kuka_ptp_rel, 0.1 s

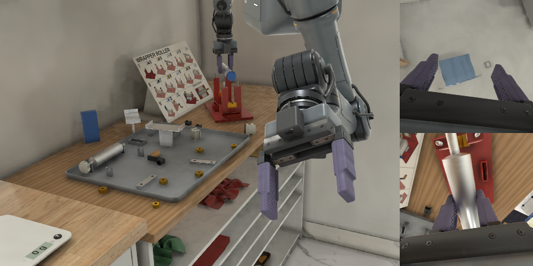R joints 40 114 -105 91 -28 18 -20, 55 -728 1038, 0 0 -100, -100 -7 0, 35. L joints -20 0 66 134 0 -70 -10, 161 702 1208, 19 82 -54, -77 47 44, 94. Torso joints 626. Base. Camera 331 1212 1499, -8 -93 -35, -99 10 -4

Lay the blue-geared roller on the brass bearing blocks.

R: PTP_REL {A1 0.12, A2 -0.99, A3 -0.87, A4 -1.01, A5 0.83, A6 0.13, A7 0.22}
R: GRIP(25.0)
L: PTP_REL {A1 -0.09, A2 -0.08, A3 -0.07, A4 0.05, A5 0.07, A6 0.03, A7 0.01}
